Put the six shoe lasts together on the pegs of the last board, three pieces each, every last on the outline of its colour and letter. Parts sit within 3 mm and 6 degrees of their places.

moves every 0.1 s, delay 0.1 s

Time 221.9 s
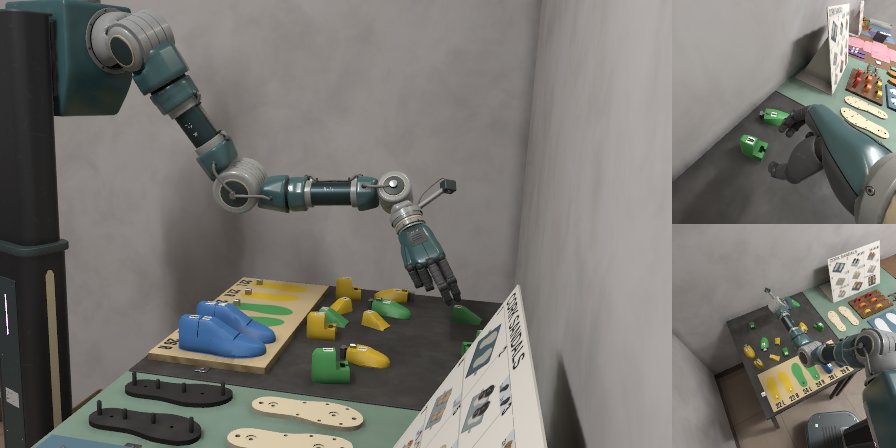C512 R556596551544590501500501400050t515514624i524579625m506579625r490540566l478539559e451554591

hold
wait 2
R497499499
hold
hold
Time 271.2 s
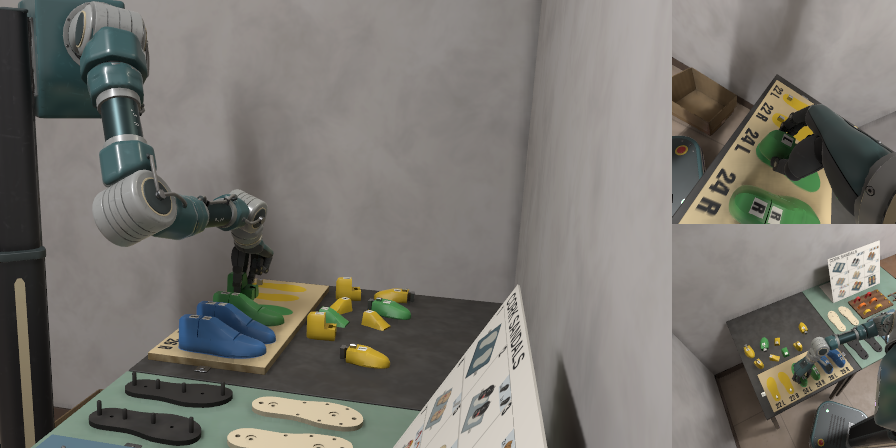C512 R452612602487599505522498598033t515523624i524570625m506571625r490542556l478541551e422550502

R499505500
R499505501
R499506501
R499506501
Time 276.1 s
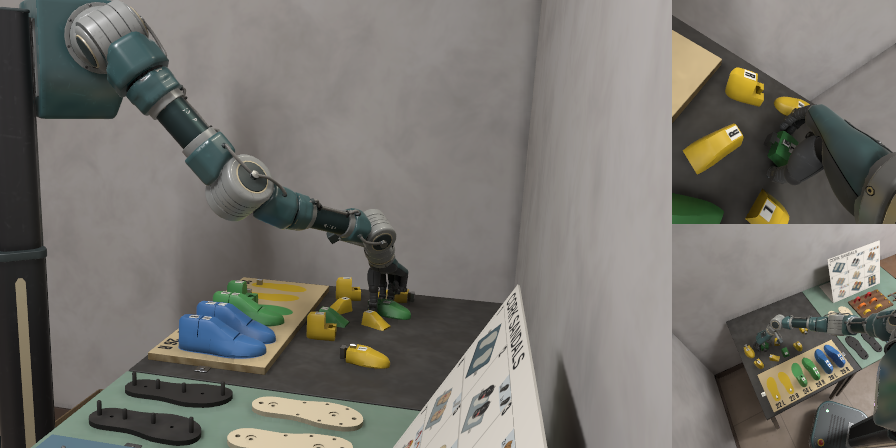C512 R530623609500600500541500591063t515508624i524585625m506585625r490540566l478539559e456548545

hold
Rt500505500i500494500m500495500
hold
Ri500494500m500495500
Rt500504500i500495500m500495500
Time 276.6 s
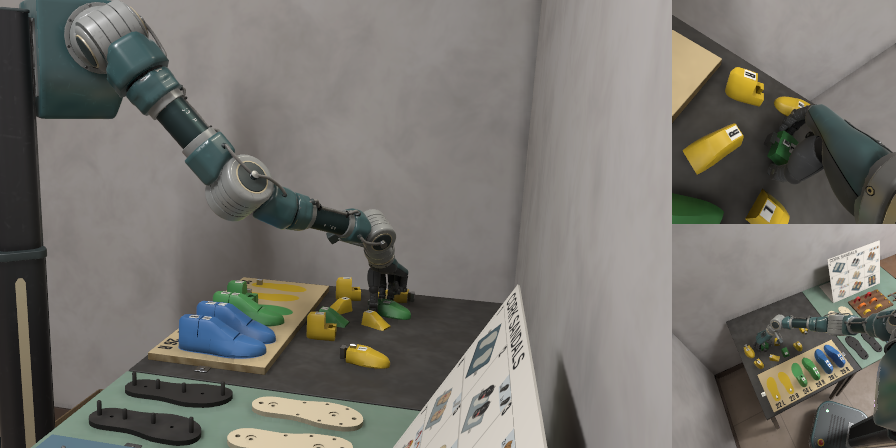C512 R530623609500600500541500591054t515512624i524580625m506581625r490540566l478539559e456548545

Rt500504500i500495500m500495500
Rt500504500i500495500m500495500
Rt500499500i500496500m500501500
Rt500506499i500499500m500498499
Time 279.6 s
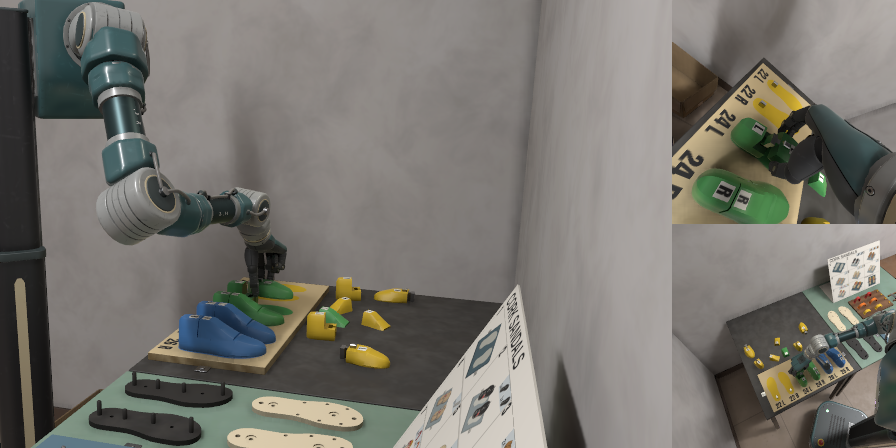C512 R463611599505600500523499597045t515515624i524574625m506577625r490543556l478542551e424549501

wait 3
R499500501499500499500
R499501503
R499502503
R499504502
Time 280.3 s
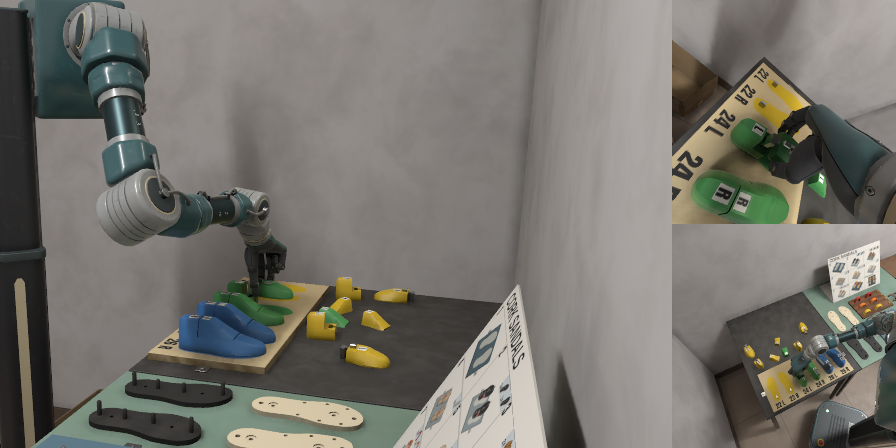C512 R463611599505600499523500597045t515515624i524574625m506577625r490543556l478542551e424550502

R499505500
R499506500
R499505500
R499505501e496502502
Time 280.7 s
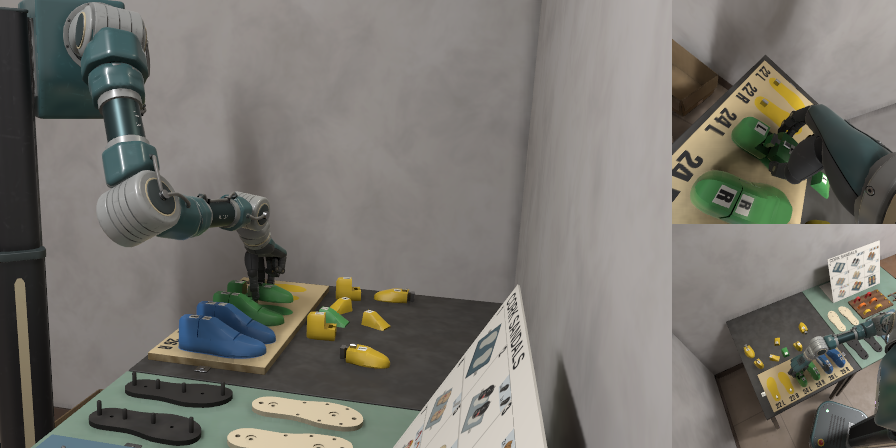C512 R463613599505600499523500597045t515515624i524574625m506577625r490543556l478542551e424551502

R499505500
R499506500t501530493m500485496
R498506500
R498505501
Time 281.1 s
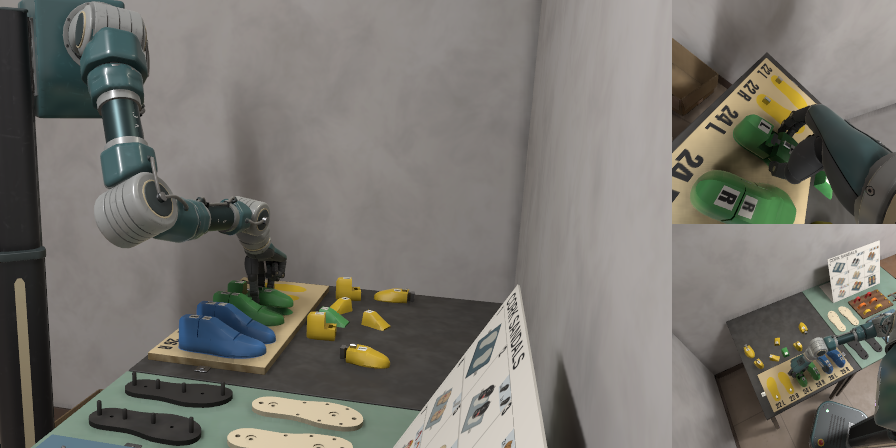C512 R463616599505600499523500597045t515516624i524574625m506577625r490543556l478542551e422551503

R499505500
R499505500
R499506500
R499506500
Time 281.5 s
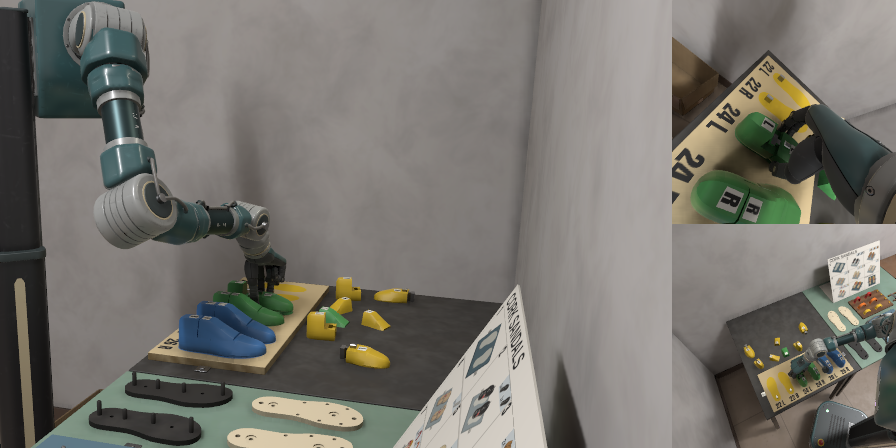C512 R463618599505600499523500597045t514516624i524574625m506577625r490543556l478542551e422552504

R499504500
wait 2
Rt501515498i499493499m500492498
Rt501500500i500499500m500499500
R499499501t500499500i500501500m500501500
R499498500t500499500i500502500m500502500
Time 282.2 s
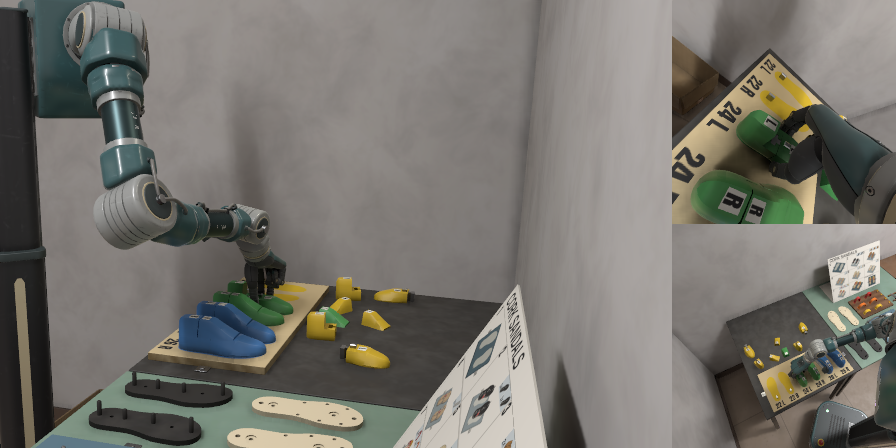C512 R463620599505600499523500597046t514514624i524574625m506577625r490543556l478542551e422552504

R499491500t500499500i500502500m500502500
R500482500t500498500i500503500m500503500
R504473499t500493500i500508500m500508500r500498504l501498503
R511469498500501500500t500495500i500508500m500506500l500499503
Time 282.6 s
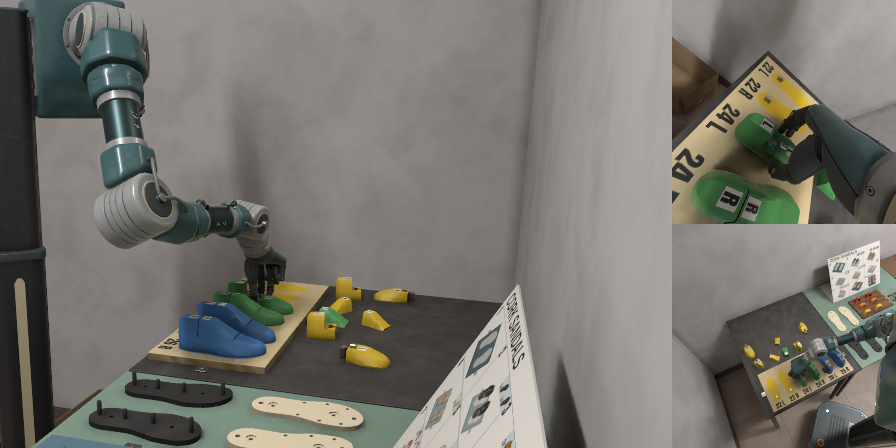C512 R463616599505600499523500597051t514512624i524577625m506580625r490543556l478542551e422551503

R526471494500503501500i500506500r500498507l500499503
R539478491500504502500t501500500l501497504
R548487489500504502500l501498504
R550495488501504502500r500500502
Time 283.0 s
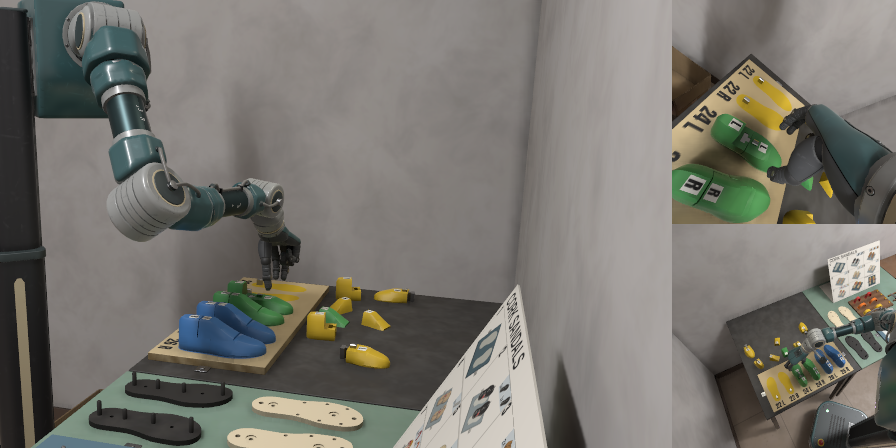C512 R473605597504600499527500596063t514508624i524585625m506586625r490540562l478540555e429547501

R549499488501504501500r500500502l500500502
R545501489501504501500r500500502l500500502
R538502491501504501500
R530505493
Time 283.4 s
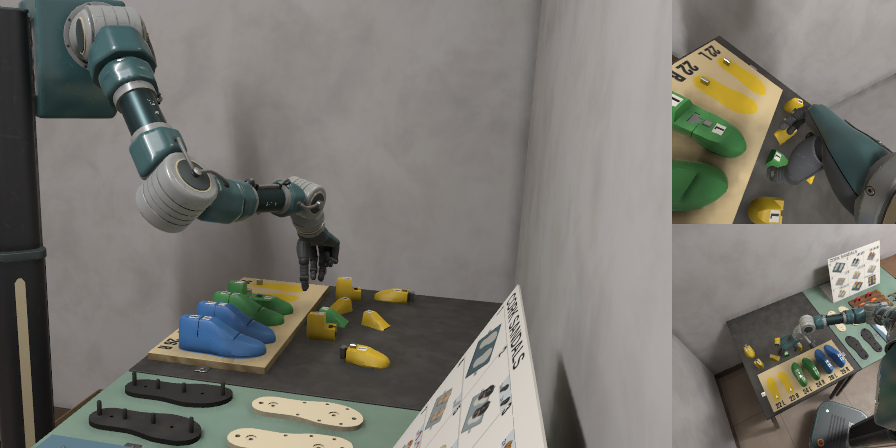C512 R493604592502600500532500595062t515508624i524585625m506586625r490540565l479539558e439544504

R517508496500501500500
R506510498
R499507499
hold
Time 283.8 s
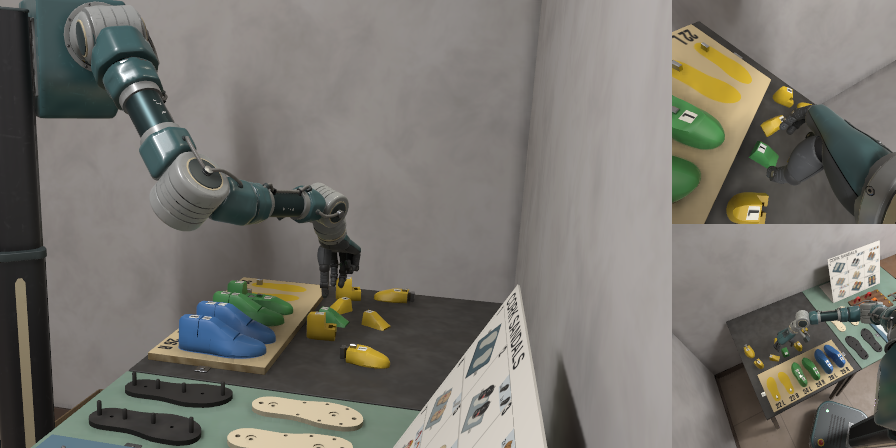C512 R502607590501600500534500594062t515508624i524585625m506586625r490540566l478539559e442544507

hold
hold
R499510501500501500500t500503500i500497500m500497500
R500521501t500505500i500495500m500495500
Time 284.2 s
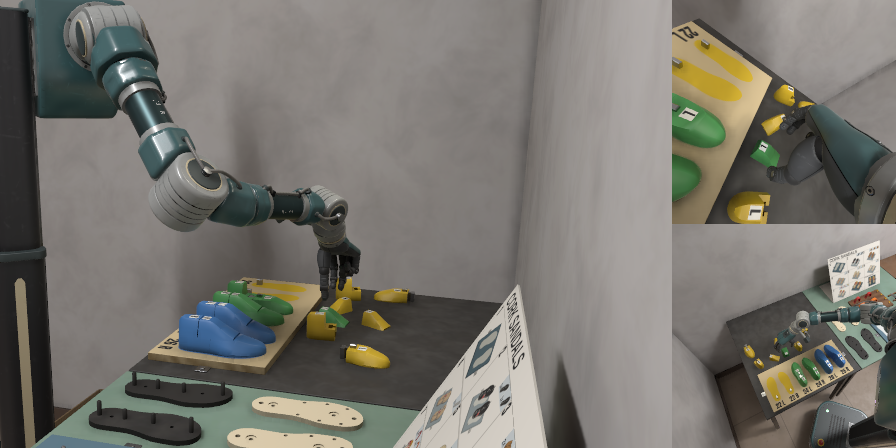C512 R502608590501600500534499594062t515508624i524585625m506586625r490540566l478539559e442544507

R499528501t500505500i500495500m500495500
R499527501t500505500i500495500m500495500
R498523501t500504500i500495500m500495500
R499517500t500504500
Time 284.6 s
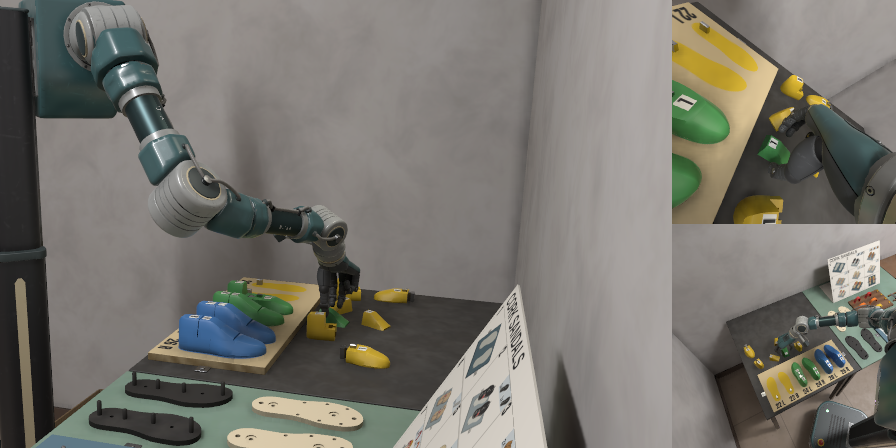C512 R502619590500600500535500594050t515514624i524579625m506579626r490540566l478539559e440548510

R499508500
R499502500t500510499i499495500m500495499r500500498l500501499
Rt500501500i500499500m500499500r500500501l500500501
Ri500501500m500501500r500500501
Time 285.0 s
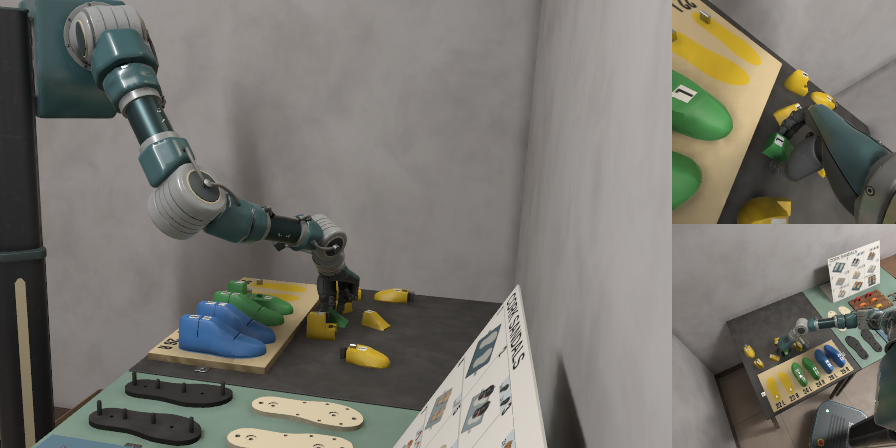C512 R502623590501600500535500594038t515521624i523574625m506574625r490540565l478539559e440549512

Rt500500501i500498500m500498500
Rt500504500i500495500m500495500
Rt500505500
Rt500505500i500495500m500495500
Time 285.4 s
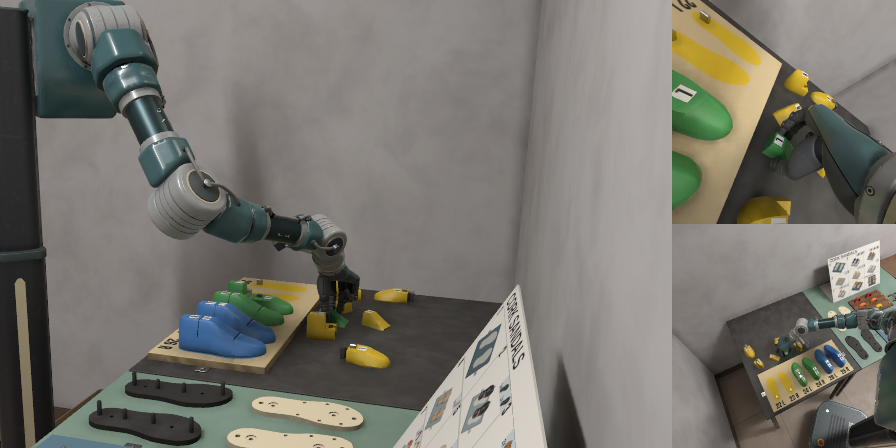C512 R502623590501600500535500594035t515521625i524571625m506572625r490540566l478539560e440549512

Rt500505500i500495500m500495500
Rt499500500i500495500m500495500
Rt500505499i500498499m500498499l501500499
Rt501514497i499496499m500496498r500500497l501501498
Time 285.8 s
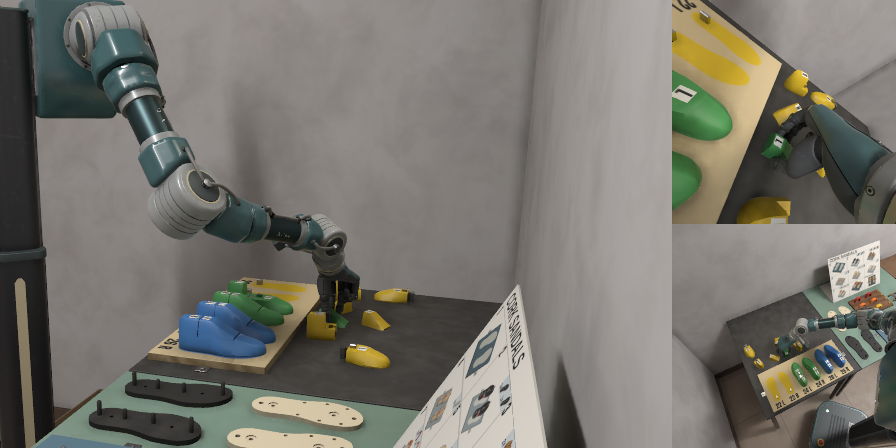C512 R502623590501600500535500594030t515522625i524567626m506568626r490540566l478539560e440549512

Rt502522494i499493498m500493497l501500497
Rt502521494i499491498m499492497r500500497l501500497
R499498501t502521494i499489497m499490496r500500497l501500497
R499491501r500500497
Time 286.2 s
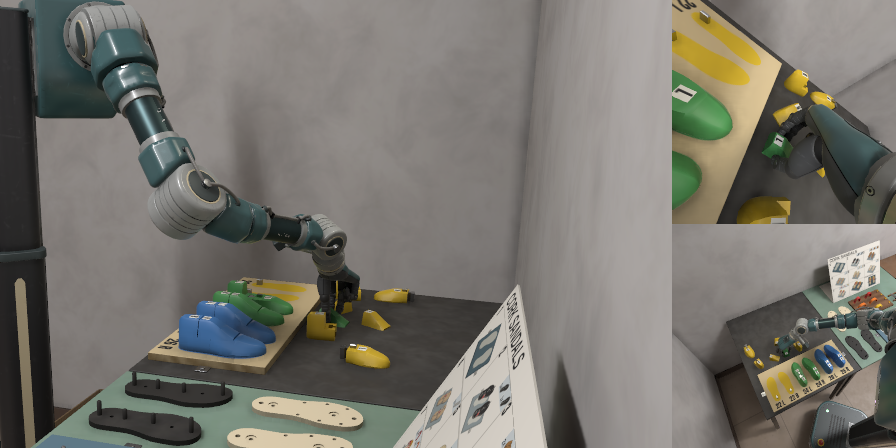C512 R502623590501600500535500594028t515526624i524568625m506568625r490540563l479539557e440549512

R499480501r500500497l500500498e500497494
R496469500m500490497r500500497l500500498
R489464502500499500500
R475466505500498500500r500501497l500501498
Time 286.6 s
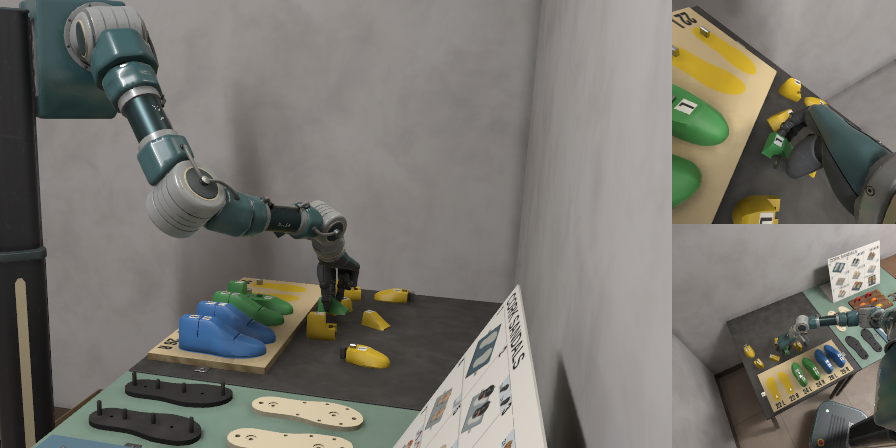C512 R501614591501600500535499594027t515525624i524568625m506568625r491540559l479539554e440548510

R460472510500496501500
R449483512500495501500
R445492513500494500500r499501499l500501499
R445498513500494500500
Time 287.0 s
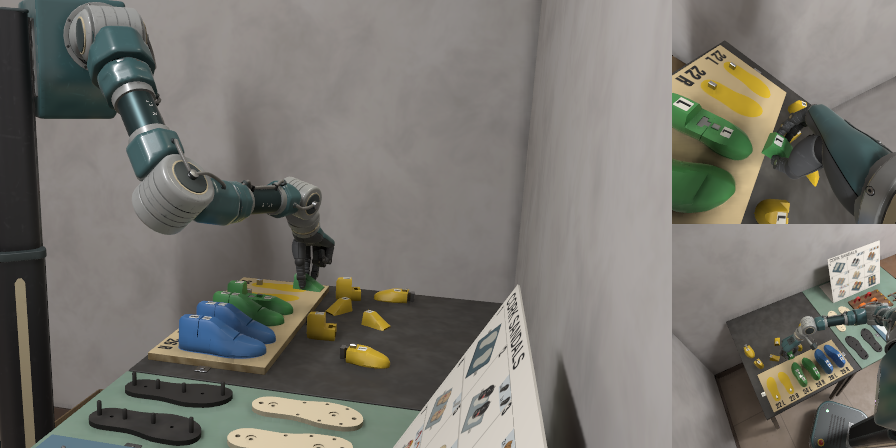C512 R485604594500600500530499596027t515525624i524568625m507568625r491541557l479540552e437545503

R448501512500495500500
R456503510500496500500r500501499l500501499
R464505508500496501500
R477509506
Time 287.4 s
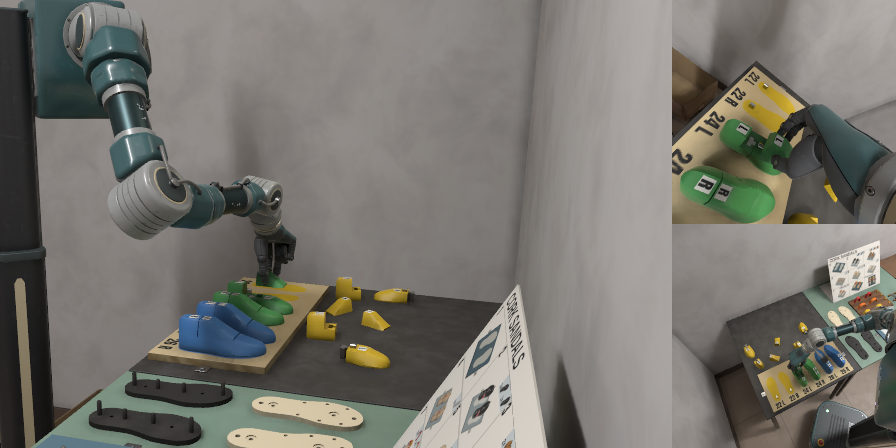C512 R466605598501600501523499597027t515525624i524568625m507568625r490542556l478542551e429547500

R489511503
R496508501
hold
hold
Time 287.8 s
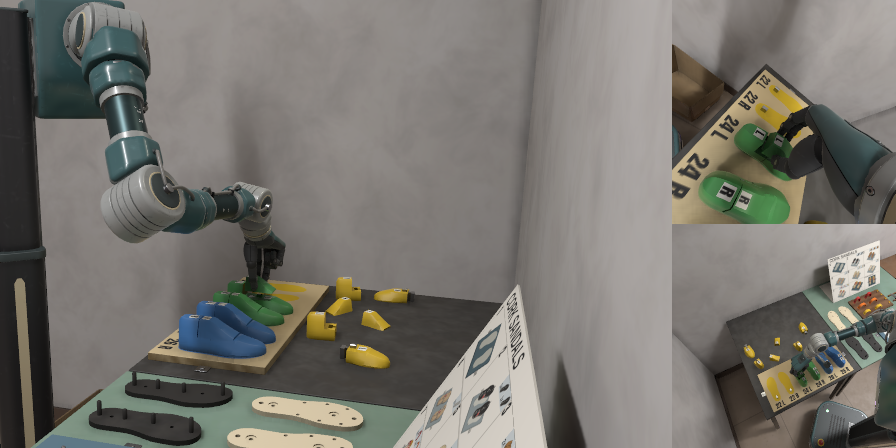C512 R461608599500600500521500598027t515525624i524568625m507568625r490542556l478542551e426548501

hold
hold
hold
R500500500
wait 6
R498500501500500499500
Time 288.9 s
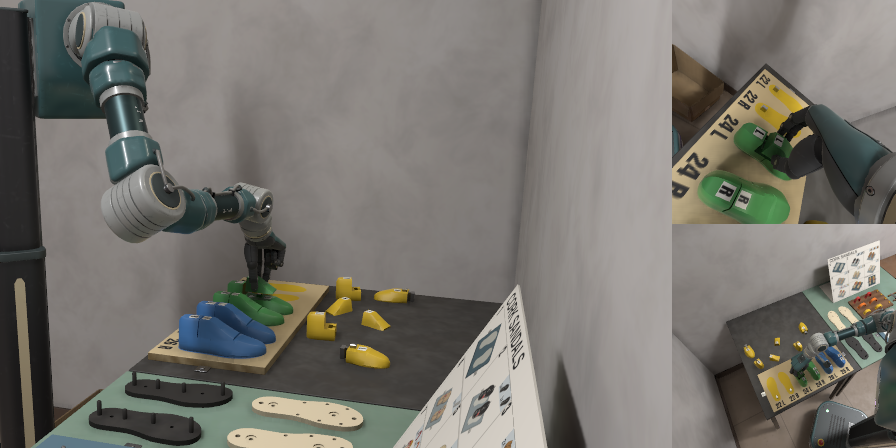C512 R462608599500600500521500598027t515525624i524568625m507568625r490542556l478542551e426548501

R496500502501500498500
R493501502501501498500
R494502501
R496504500
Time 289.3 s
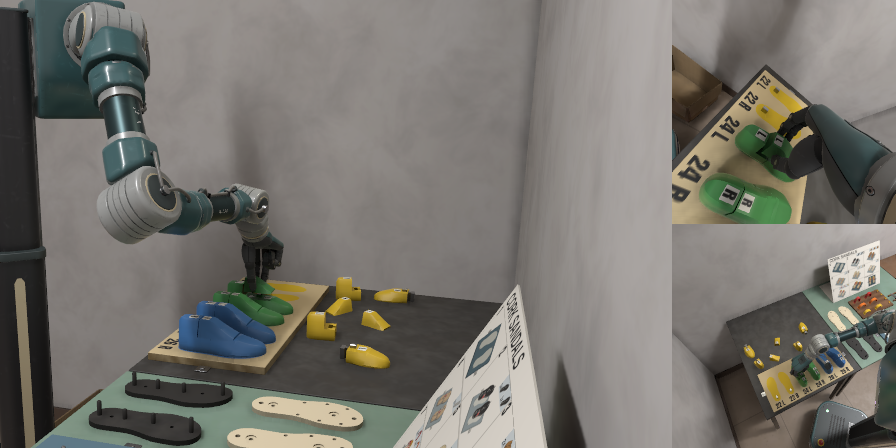C512 R460609600502600501522498597027t515525624i524568625m507568625r490542556l478542551e424549501

R499505500
R499506500
R499506501
R499505502500501499500
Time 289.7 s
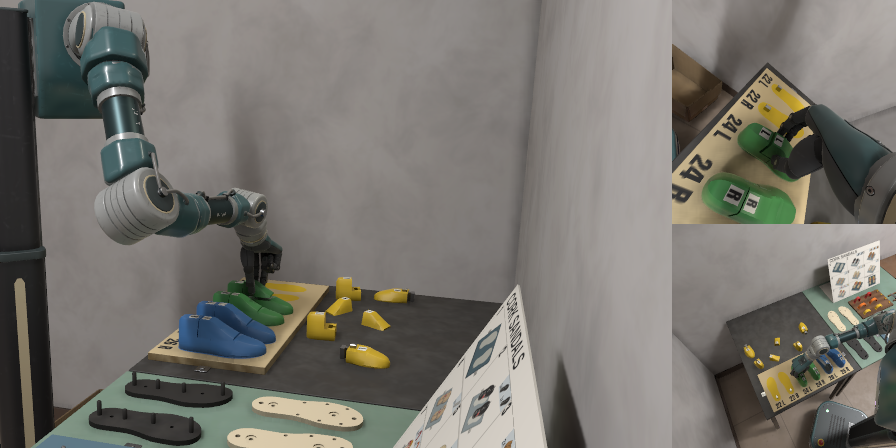C512 R460611600502600501522498597027t515525624i524568625m507568625r490542556l478542551e423549501

R499504502500503499500
hold
R499501500
hold
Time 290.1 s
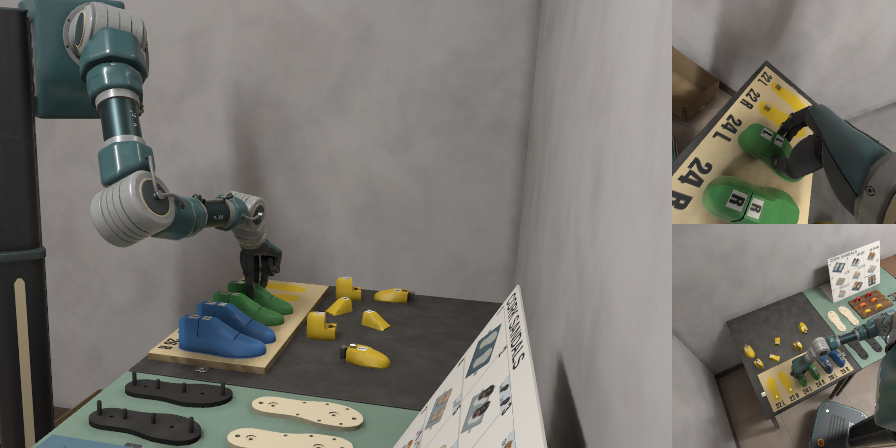C512 R460612600503600501525498597027t515525624i524568625m507568625r490542556l478542551e422551502

hold
R499500500t501513497i499493499m500493498
Rt500503500i500498500m500498500
R499499500t500499500i500501500m500501500
R499498500t500499500i500501500m500501500
R500490501t500499500i500502500m500502500
R502481503500499500500t500498500i500503500m500502500e504497499
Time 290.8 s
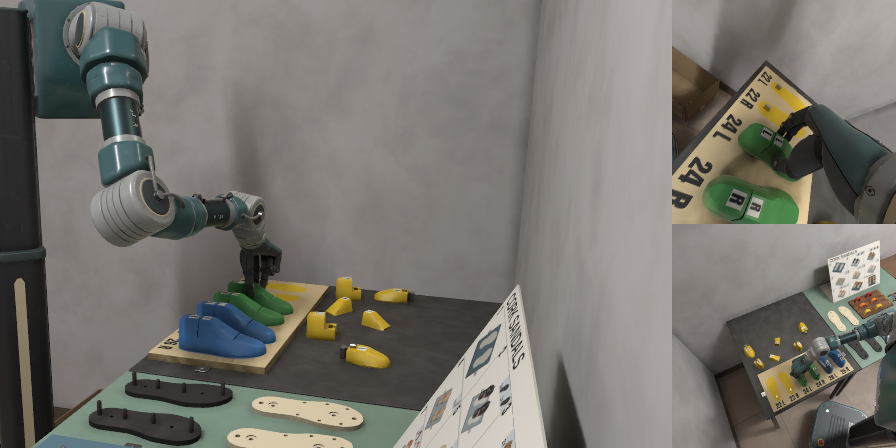C512 R460612600503600501525498597031t515523625i524569626m507570626r490542556l478542551e422550502

R512476509500498499500t500494500i500507500m500507500r500499502l500499501
R523477515500496499500t500493500i500507500m500508500r500497503l501497503
R535484522499494498500r500498506l500499504
R543491527499493497500r500499504l500499503
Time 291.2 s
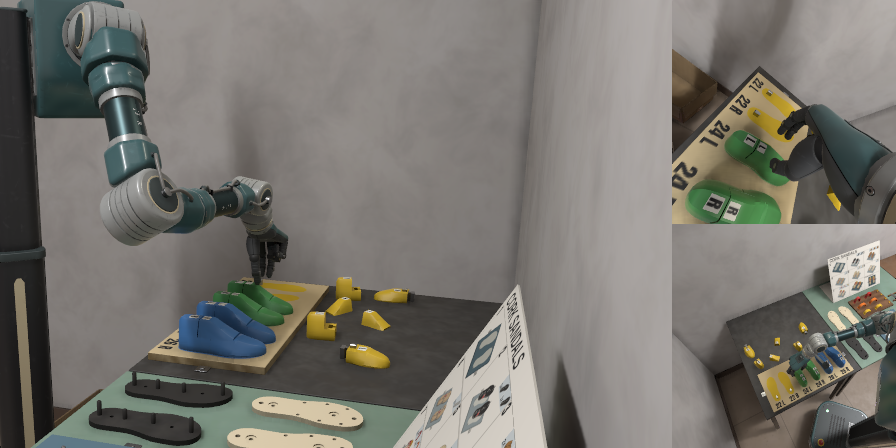C512 R465604603504600501522498598042t515519625i524576626m507576626r490541558l478541552e427550504

R547496530499493496500r500500503l500501504
R548498529499492496500r500500502l501499504
R547499529500492496500r500500502l501499504
R547499529500492496500r500500502
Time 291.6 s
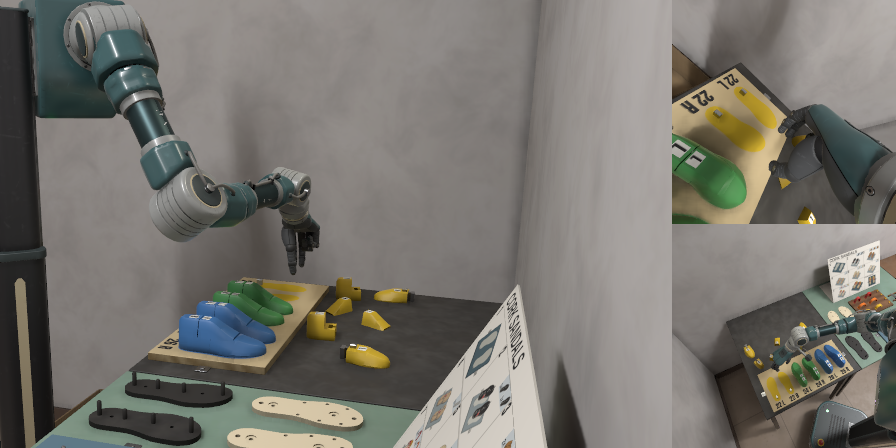C512 R484602614508600500512499599047t515516625i524578626m507579626r490540562l478540557e441551518

R545500528500493496500r500500502
R543500527500493496500r500500502
R537502523500494497500
R530504519500495497500
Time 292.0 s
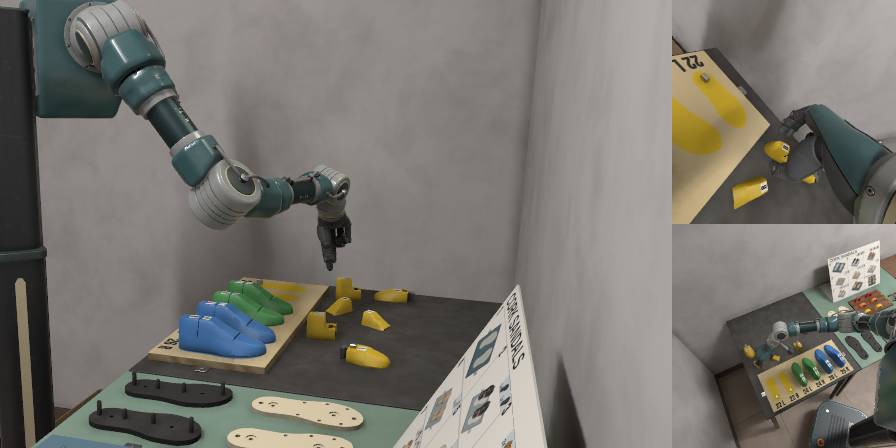C512 R503602626513599501501499600047t515516625i524578626m507579626r490540565l479539559e453549534

R517508511
R506510505
R500507501
hold
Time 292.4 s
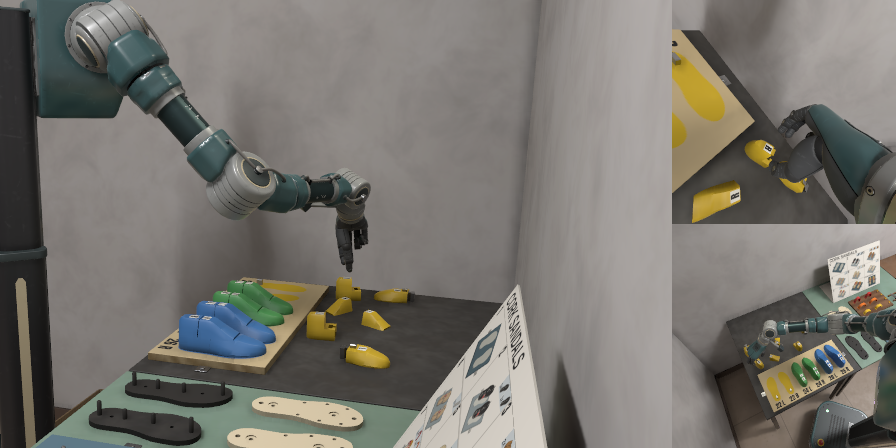C512 R512605631515599501496499600047t515516625i524578626m507579626r490540566l479539559e457547544

R499500500
hold
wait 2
R499510500
R499522500
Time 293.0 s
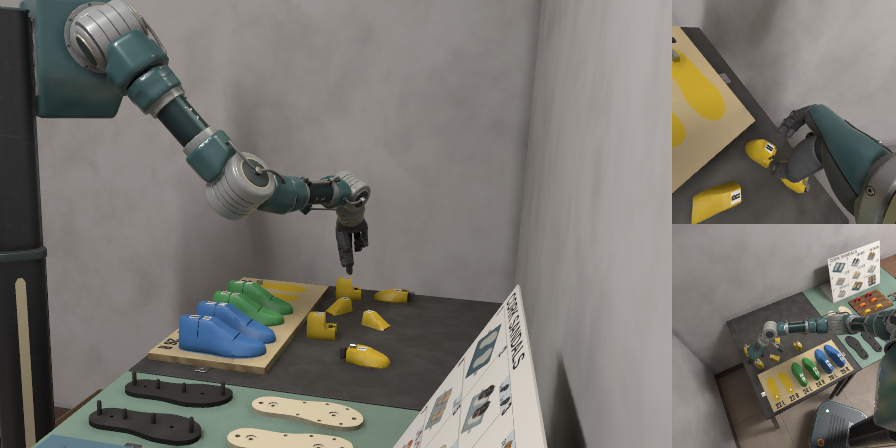C512 R512606632515599502496499600047t515516625i524578626m507579626r490540566l479539559e457547544

R498529500
R498528501500499499500
R498524500
R499517500
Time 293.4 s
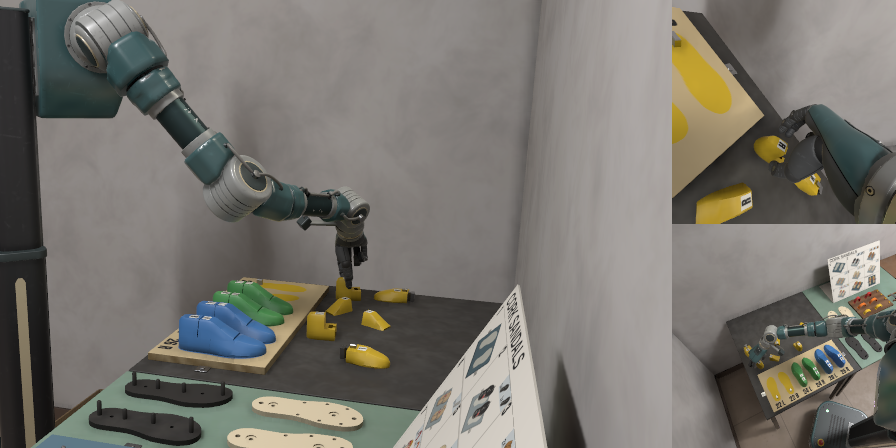C512 R512616631515599501496499600047t515516625i524578626m507579626r490540566l479539559e455549548

R499509500
hold
hold
hold
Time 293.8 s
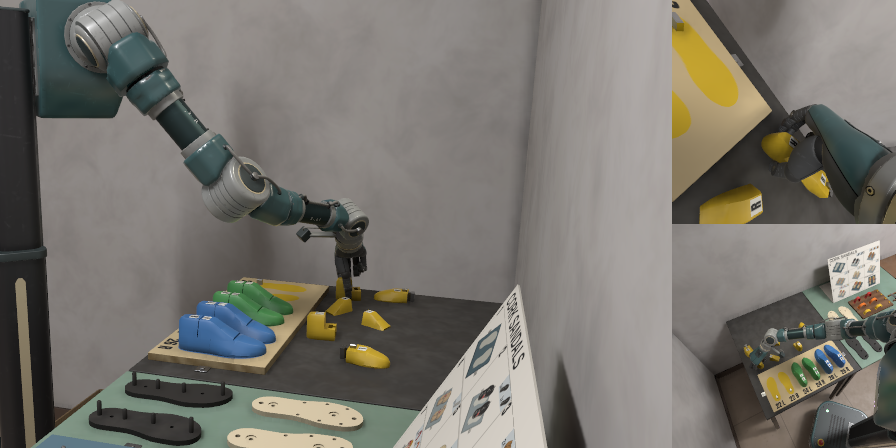C512 R512621631516599502496499600047t515516625i524578626m507579626r490540566l479539559e454550550

hold
hold
R498499500
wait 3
Rt500505500i499494500m500494500
hold
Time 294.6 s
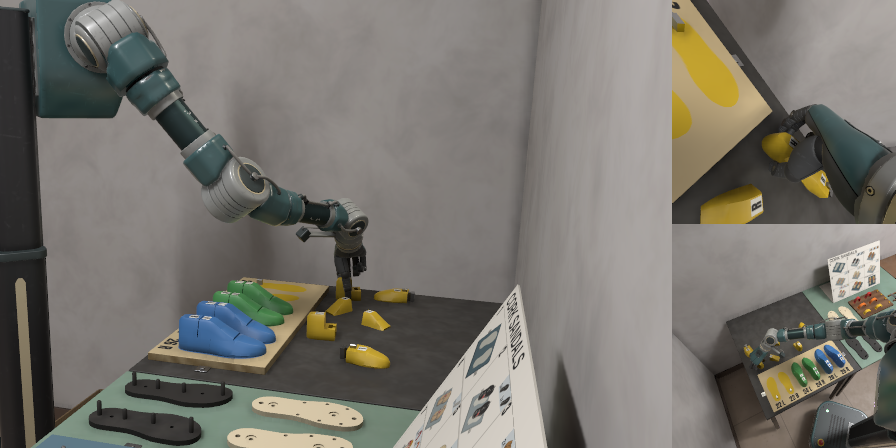C512 R512621631516599501496499600047t515516625i524578626m507578626r490540566l479539559e454550550

Rt500505500i500494500m500494500
Rt500505500i500494500m500494500
Rt500505500i500494500m500494500
Rt500500499i500498499m500498499
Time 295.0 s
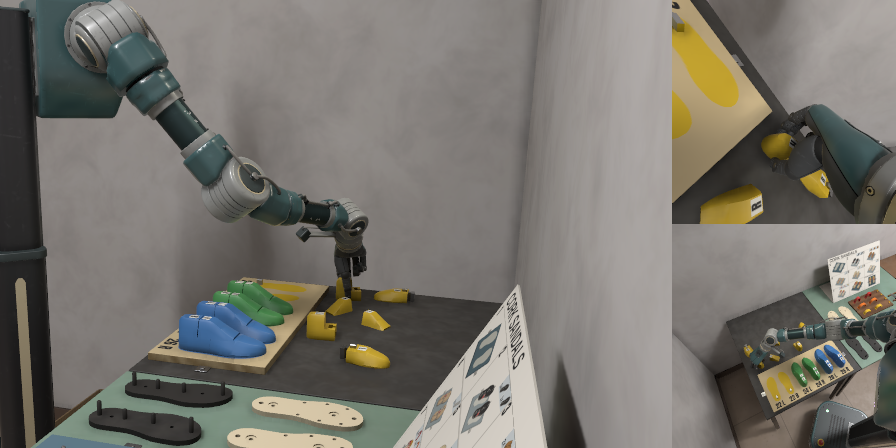C512 R512621631516599501496499600034t515521625i524570626m507571626r490540566l479539559e454550550

Rt501510498i499495499m499495498r500501499l500500499
Rt501521494i499491497m499491496r500500497l500500498
Rt502528492i499488497m499488496l501500497
Ri499487496r500500497
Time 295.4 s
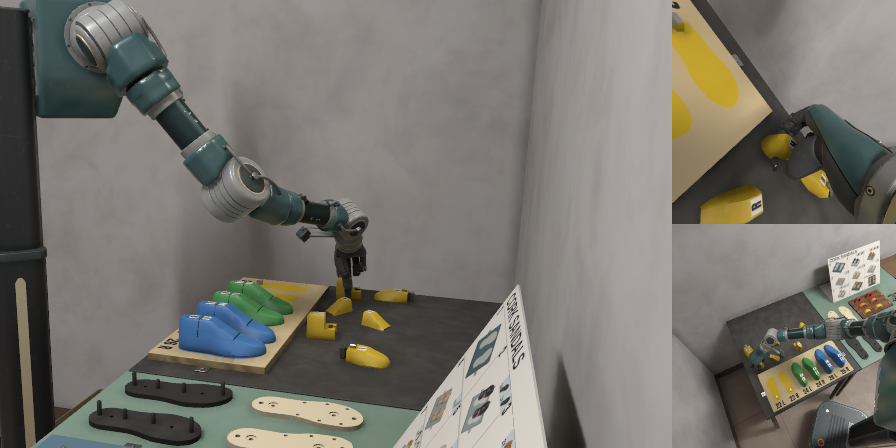C512 R512621631516599501496499600031t515523624i524569625m506569625r490540564l479539558e454550550

R498494500m500487495r500500497l501501497
R498485500i498487496r500500497
R494476499500501500500r500500497l500500498
R485469498500502500500m499488496r500500497l500500498
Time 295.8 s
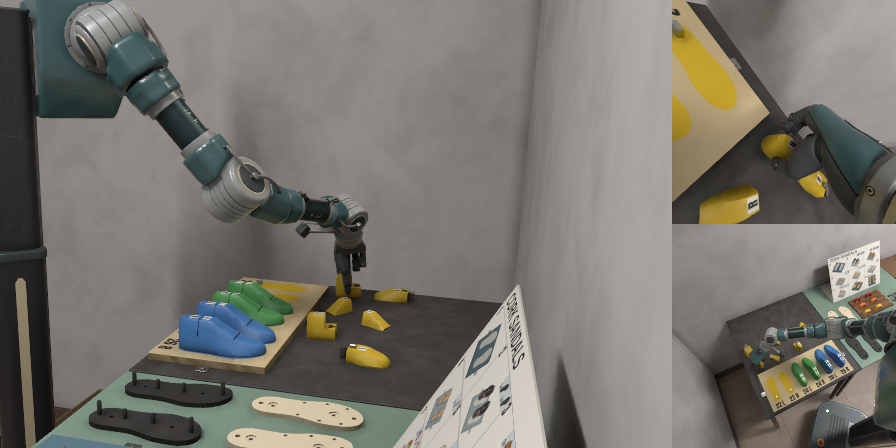C512 R512618631516599501496499600031t515523624i524568625m507569625r490540560l479540555e454550549

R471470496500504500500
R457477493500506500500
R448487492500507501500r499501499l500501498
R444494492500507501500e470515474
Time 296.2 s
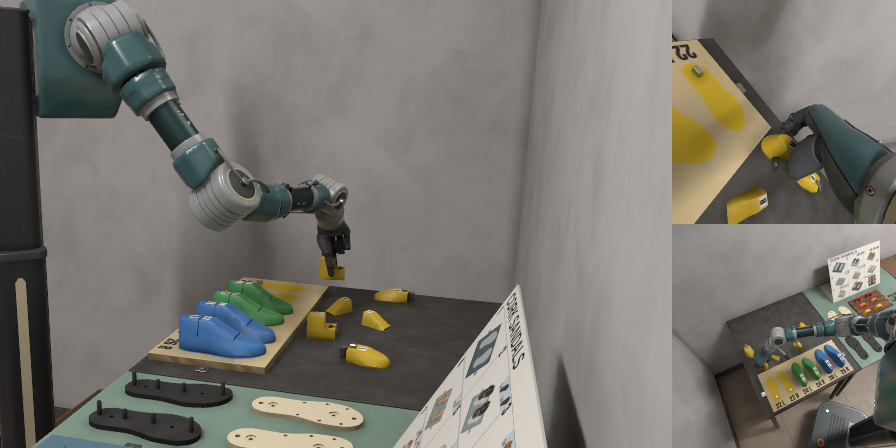C512 R499607629516599501502499600031t515523624i523568625m506569625r491540558l479540553e451551537

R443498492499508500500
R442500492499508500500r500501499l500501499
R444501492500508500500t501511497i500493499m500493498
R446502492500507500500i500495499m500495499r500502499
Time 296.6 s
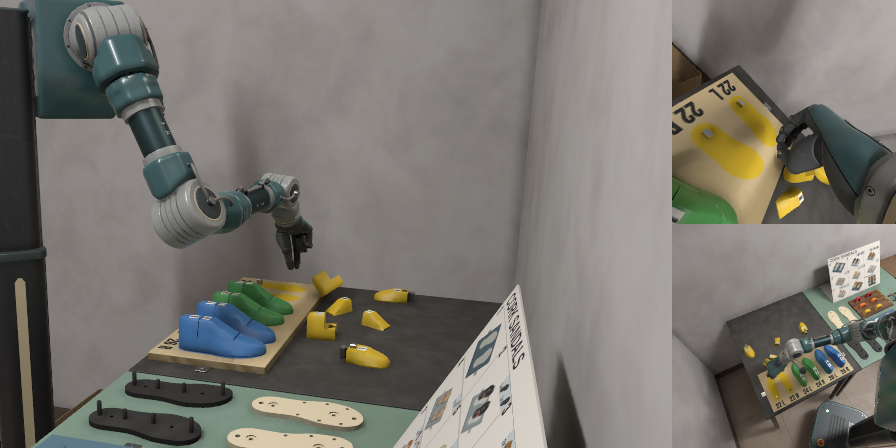C512 R476606625516599499513499599000t517546618i522557622m506557621r490541557l478541551e438557527

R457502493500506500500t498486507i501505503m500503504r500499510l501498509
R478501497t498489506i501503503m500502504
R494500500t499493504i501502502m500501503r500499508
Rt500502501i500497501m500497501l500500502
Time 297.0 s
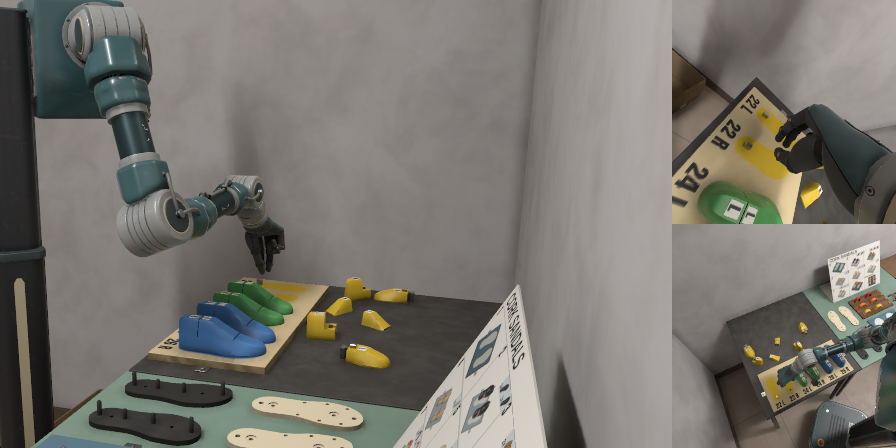C512 R462607623516599498520499598007t515536624i524560625m506558625r490540565l479539559e425561522

Rt500505500i500495500m500496500
R499499500t500498500i500501500m500503500
R498494500t500490500i500508500m500510500
R499487500t500484500i500514500m500516500
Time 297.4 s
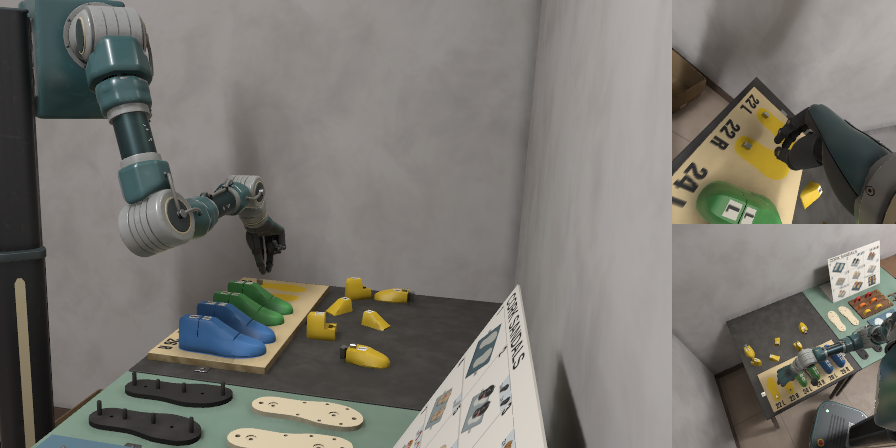C512 R462607623515599498520499598004t515538624i524557625m506557625r490540566l479539560e425561522

R499485500t500482500i500516500m500517500
R499486501t500483500i500516500m500516500
R499491501
hold
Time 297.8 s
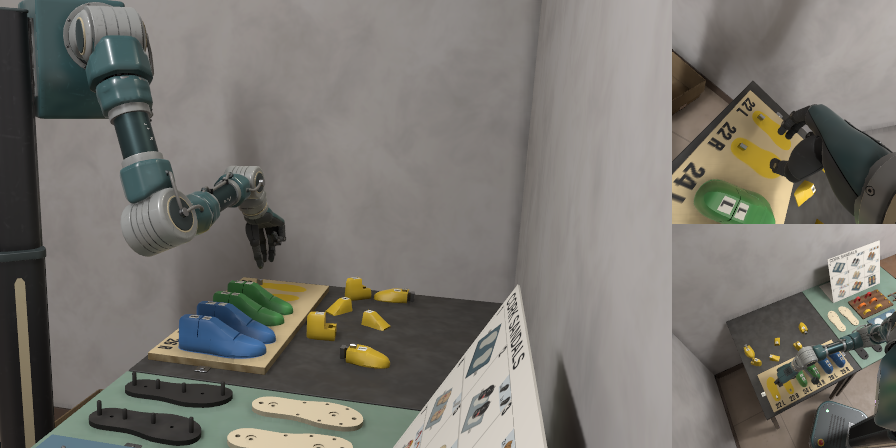C512 R462601623515599498520499598045t515517624i524577626m506577625r490540566l479539560e427560522

hold
hold
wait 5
R502493501500499499500t500503500i500499500m500499500
R507487501500497499500t500508500i500496500m500497500r500500498l500500499
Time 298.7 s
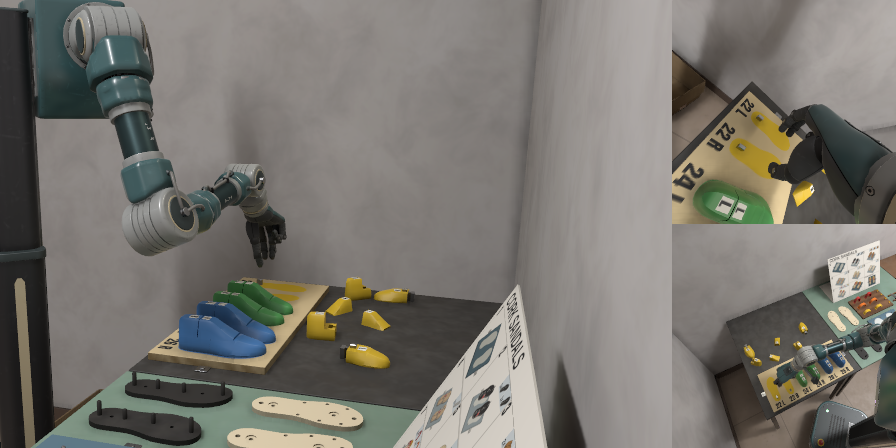C512 R462601623515599498520499598052t515513624i524580626m506580625r490540566l479539560e427560522

R519487503500493498500t500502500i500499500m500499500r500500499l500500499
R530492505500488498500i500499500m500499500r500500501l501500500
R541497507499484497500r500500501l500500501
R546498508499482496500
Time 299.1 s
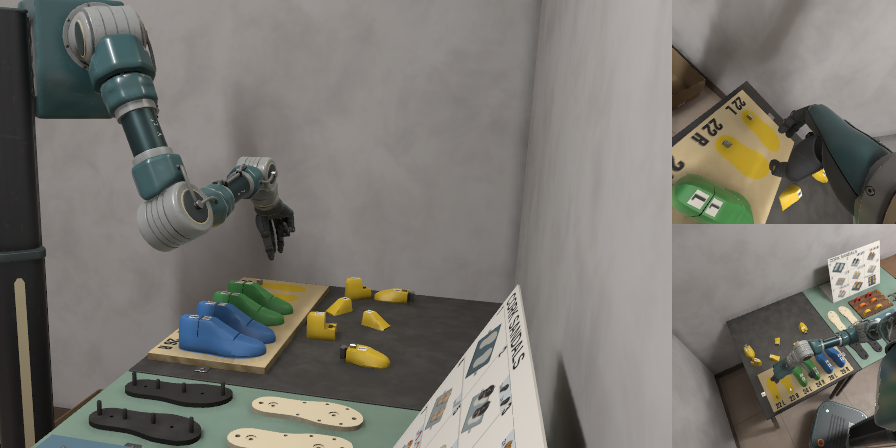C512 R470597624518598500510499599046t515517624i524578626m506579625r490540565l479539559e435557523

R548499508500481496500
R549499508501481496500
R549499508501481496500
R549500508502481496500
